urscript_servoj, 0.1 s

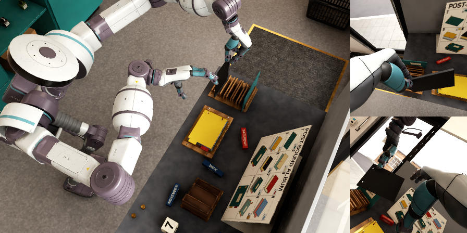R joints 145 22 -89 124 27 -93 84, 713 128 1131, 71 0 -71, 69 23 69, 119, tips 22 -23 146, 30 139 148, 6 140 149. L joints -37 128 101 85 91 -96 56, 806 305 1126, -27 -30 -92, -90 -27 35, 0, tips 20 -48 152, 25 -66 155, 9 -55 79. Torso joints 273. Base. Camera 845 -683 2372, -14 47 -87, 97 25 -1
servoj([2.5240, 0.3868, -1.5532, 2.1615, 0.4754, -1.6186, 1.4597]) # right
rq_move(0) # right
set_thumb([0.022, -0.023, 0.146]) # right
set_index([0.030, 0.139, 0.148]) # right
set_middle([0.006, 0.140, 0.149]) # right
servoj([-0.6532, 2.2372, 1.7694, 1.4818, 1.5885, -1.6787, 0.9836]) # left
rq_move(255) # left
set_thumb([0.020, -0.048, 0.152]) # left
set_index([0.025, -0.066, 0.155]) # left
set_middle([0.009, -0.055, 0.079]) # left
set_torso([0.273])
set_base([0.000, 0.000, 0.0000])

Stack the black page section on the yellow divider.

servoj([2.5330, 0.3762, -1.6032, 2.1790, 0.3160, -1.5566, 1.4459]) # right
set_thumb([0.021, -0.023, 0.147]) # right
servoj([-0.6623, 2.2517, 1.7704, 1.4704, 1.6567, -1.7264, 1.1234]) # left
set_thumb([0.027, -0.085, 0.135]) # left
set_index([0.033, -0.028, 0.135]) # left
set_torso([0.274])
set_base([0.000, 0.000, 0.0001])
